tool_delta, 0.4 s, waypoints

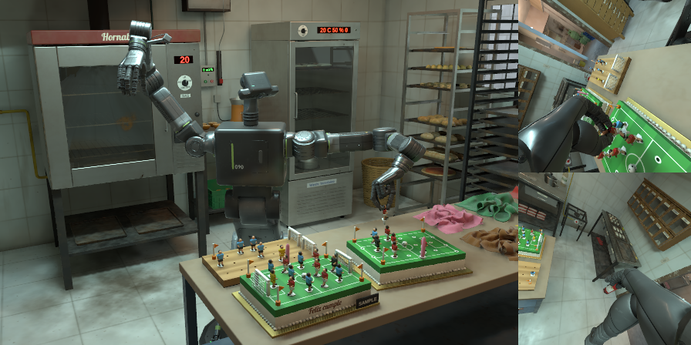R -415 165 1684, 0 100 0, -12 0 -99, 96, tips 15 -12 123, 21 106 124, 4 106 125, -13 107 122, -28 104 102. L 426 567 1596, 2 94 -34, 100 -1 5, 6, tips 14 -35 124, 23 -56 126, 6 -57 124, -11 -43 56, -22 -42 51. Base. Camera 756, 0 26 96, 100 1 0

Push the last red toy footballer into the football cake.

R500500500 L521608520490501474494t502489497i498508497m500503499r500500500l500500500 B500500500
